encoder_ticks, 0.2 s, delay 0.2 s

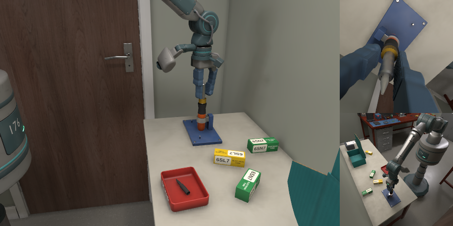R joints -10 67 59 0 53 -94, 737 129 162, 0 0 -100, -97 -24 0, 26. Torso joints 356. Camera 422 -656 478, 22 88 -42, 97 -25 -1
1931,2810,2725,2050,2654,982,26,356

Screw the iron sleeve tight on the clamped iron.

1936,2823,2697,2043,2673,373,26,356
